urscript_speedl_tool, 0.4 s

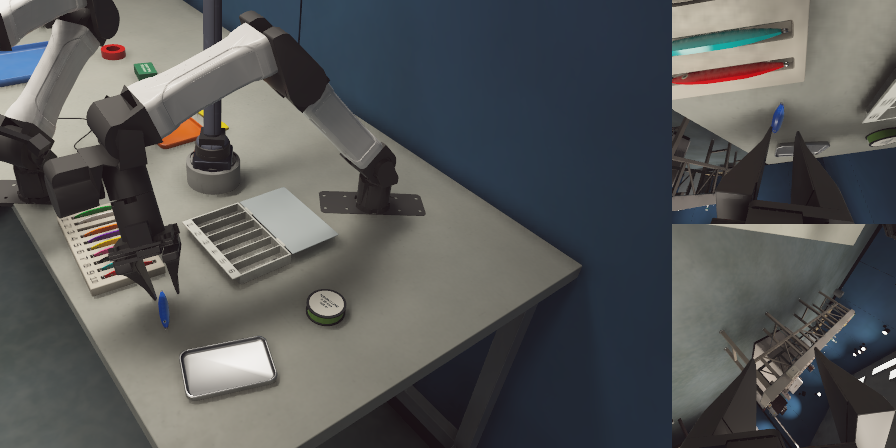R -453 519 650, 12 55 -83, 75 -60 -29, 75. L -187 624 625, 31 85 -42, 93 -19 30, 30. Camera 1456, 6 61 79, 100 -10 0

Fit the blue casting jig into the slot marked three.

speedl(in_tool([0.000, 0.000, 0.000, 0.00, 0.00, 0.00]), a=5) # right
rq_move(0) # right
speedl(in_tool([-0.001, -0.004, 0.006, 0.01, 0.00, -0.01]), a=5) # left
rq_move(153) # left
